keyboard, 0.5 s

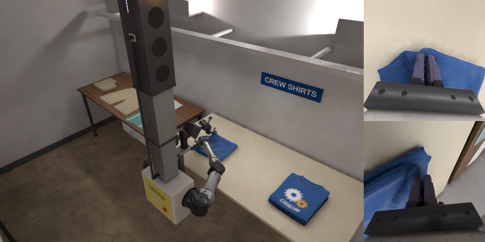R 46 1450 1797, -25 72 64, -64 -62 45, 5. L 193 1448 1960, 52 76 39, 76 -20 -62, 7. Base. Camera 1529, -4 55 83, 100 7 0

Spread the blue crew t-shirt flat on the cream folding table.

R> a3 f27 w4 x1 L> a3 f26 w4 x1
